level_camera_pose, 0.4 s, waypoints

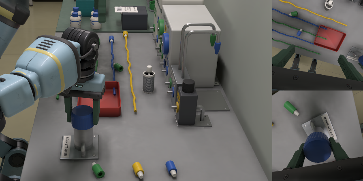R -119 626 997, 1 100 0, -99 1 14, 58. L -96 446 1315, 0 100 0, 17 0 -98, 110. Camera 721, 1 48 88, 100 -3 0
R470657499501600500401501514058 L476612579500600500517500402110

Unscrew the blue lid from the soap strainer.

R470657499501600500427500432048
